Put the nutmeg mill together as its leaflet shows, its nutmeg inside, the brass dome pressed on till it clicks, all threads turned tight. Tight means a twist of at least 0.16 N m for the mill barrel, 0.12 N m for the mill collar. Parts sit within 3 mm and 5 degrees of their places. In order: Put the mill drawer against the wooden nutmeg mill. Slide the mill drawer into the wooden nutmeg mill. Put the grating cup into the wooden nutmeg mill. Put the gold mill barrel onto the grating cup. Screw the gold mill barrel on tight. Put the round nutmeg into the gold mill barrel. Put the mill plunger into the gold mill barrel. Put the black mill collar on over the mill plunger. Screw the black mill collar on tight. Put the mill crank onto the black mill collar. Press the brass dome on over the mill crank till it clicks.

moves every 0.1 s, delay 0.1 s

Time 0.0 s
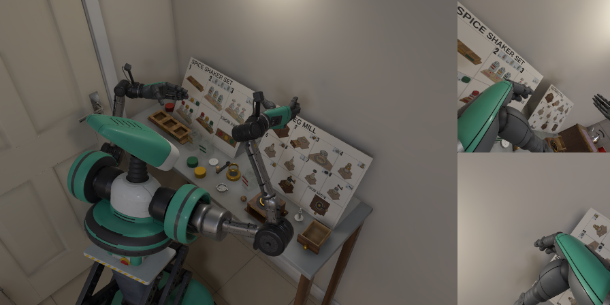C544 R543682497500514599599514498096t515488623i521606624m504606625r487607622l472604602e538743410 L450720554571504429430492429096t515512623i521394624m504394625r487393622l472396602e373797552

hold
R500498499 L500498499
R499495498e499495498 L499494499e497494499
R499490497e498490495 L499490498e494488497
R498485497e497486493 L499486498501500500500e493484494
R498483497501500500500e497482493 L499484498e493481493
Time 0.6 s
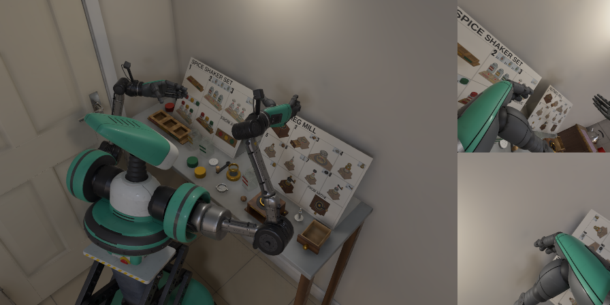C544 R543679497500514599599514498096t515488623i521606624m504606625r487607622l472604602e538741409 L450718553571504429430492429096t515512623i521394624m504394625r487393622l472396602e372794552

R499481499e497479492 L499480499e493477492
R500477499e496475491 L499477500e494474492
R500474499e494470490 L500474499e495471493
R500474499e494470490 L500475499e495472493
R500476499e495472491 L500477500e495474493
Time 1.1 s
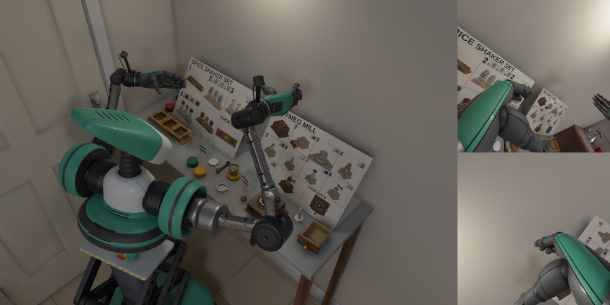C544 R543668496500513599599514499096t515488623i521606624m504606625r487607622l472604602e535728405 L449706552570505429430493429096t515512623i521394624m504394625r487393622l472396602e369781549

R500478500e496475492 L500479501e496476492
R500480501e496476492 L500479500e496476492
R500479500e496476492 L500479500e496476492
R500479499e496475492 L500479500e497476493
R500478500e496474492 L500478500e497476493
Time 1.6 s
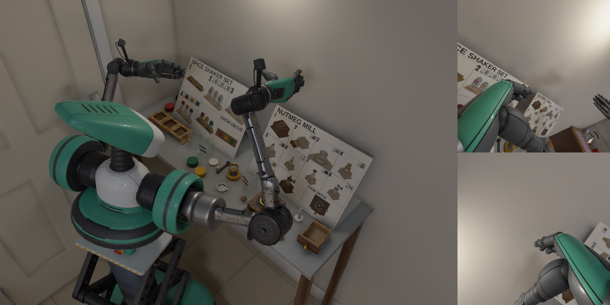C544 R543654496500513599599514499096t515488623i521606624m504606625r487607622l472604602e533714400 L449693553570505429430493429096t515512623i521394624m504394625r487393622l472396602e367767545

R500478501e495473492 L500478500e497475494
R500479500e496475493 L500479500e497476494
R500480500e497477494 L500481500e498478494
R501480500e497477494 L500481500e498478494
R501479501e496475493 L500479501e498477495
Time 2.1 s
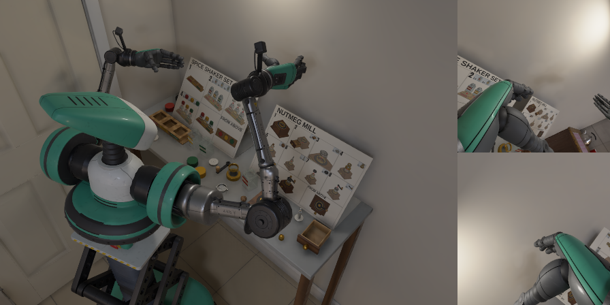C544 R543643496500513599599514499096t515488623i521606624m504606625r487607622l472604602e531700396 L449682552570505429430493429096t515512623i521394624m504394625r487393622l472396602e366754542

R500479500e496475494 L500479500e498477495
R500480500e496476494 L500480500e498478495
R500481500e497476495 L500481500e498478495
R500479501e496475495 L500479500e498477495
R500479501e497475495 L500479501e498477495
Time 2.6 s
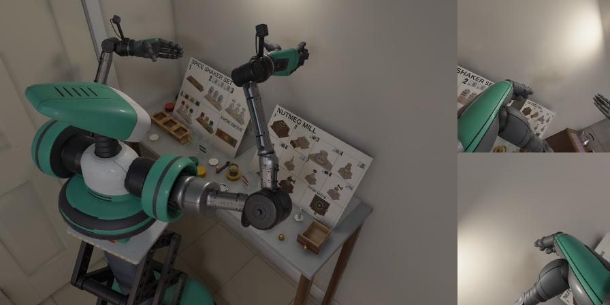C544 R543632496500513599599514499096t515488623i521606624m504606625r487607622l472604602e529687393 L449671553570505429429493429096t515512623i521394624m504394625r487393622l472396602e365742539

R500479501e497475495 L500479501e499477496
R500479500e496475495 L500479501e499477496
R500479500e496475496 L500479500e499477497
R500480500e498477497 L500481500e499479496
R500479501e498476497 L500480501e499478497
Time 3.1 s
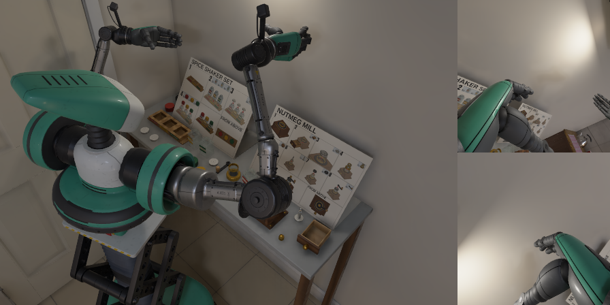C544 R543622496500513599599514499096t515488623i521606624m504606625r487607622l472604602e527673391 L449661553570505429429493430096t515512623i521394624m504394625r487393622l472396602e365729537

R501479501e497475497 L500480501e499477497
R501480501e497475497 L500479500e499477497
R500480500e498477497 L501480500e499478497
R500479500e498476498 L501480501e499478498
R500480501e499477499 L500481501e499479498
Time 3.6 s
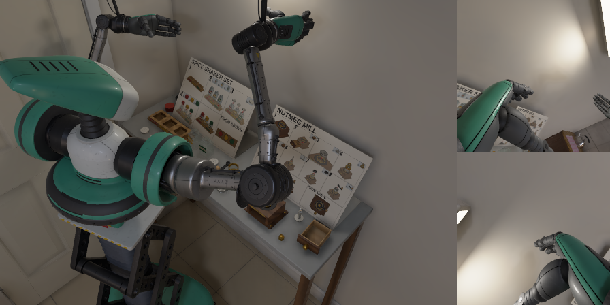C544 R543611497500513599599514499096t515488623i521606624m504606625r487607622l472604602e525661389 L450650553570505429429493429096t515512623i521394624m504394625r487393622l472396602e364717535

R500480501499500500500e499477499 L500480501e499479498
R500481501e499478498 L500481500e499479498
R500484500e501482498 L500484500e498482497
R500488500e502487499 L500488500e498485497
R500492500e501491500 L500491500e498490498
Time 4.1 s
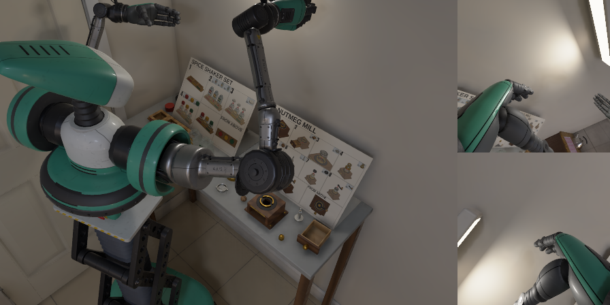C544 R543601497499514599599514499096t515488623i521606624m504606625r487607622l472604602e525649388 L450640553570505429430493429096t515512623i521394624m504394625r487393622l472396602e364706534

R500496500 Le499496499
hold
L500499501499500500500
hold
R500498500
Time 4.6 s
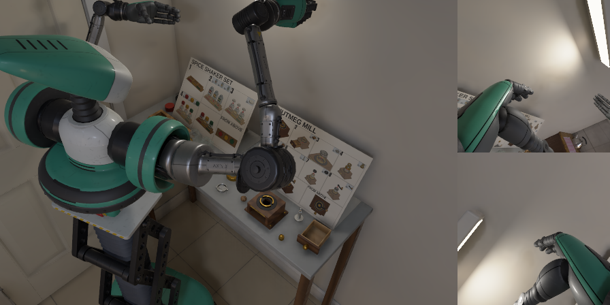C544 R543599497499514599599514499096t515488623i521606624m504606625r487607622l472604602e526647388 L450638554570504429430492429096t515512623i521394624m504394625r487393622l472396602e363704534

hold
B500498499
B499494495
B498487490
B496479485
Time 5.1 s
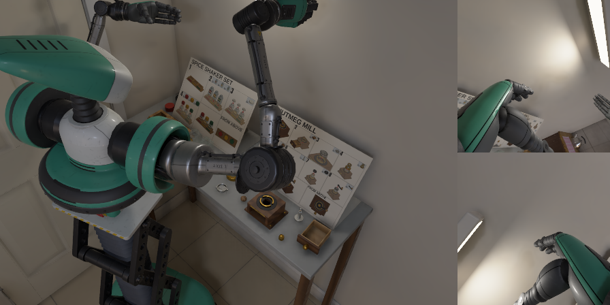C544 R544599496501515599599514497096t515488623i521606624m504606625r487607622l472604602e526646387 L451638553570504428429492430096t515512623i521394624m504394625r487393622l472396602e365704533

B495472481
L505498495 B494467477
B494462473
B493457469
B492454467
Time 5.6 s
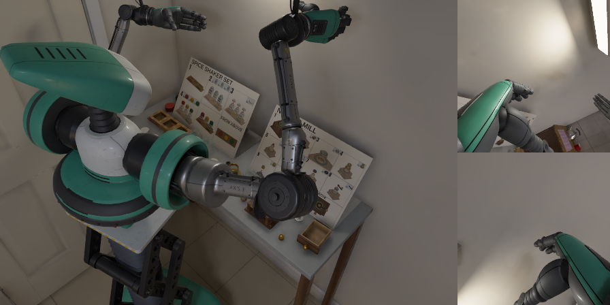C544 R563599474509514599598514489096t515488623i521606624m504606625r487607622l472604602e534646369 L475638539564504423423492436096t515512623i521394624m504394625r487393622l472396602e384704528

B491452466
B491451465
B491451465
B491452466
B491455468
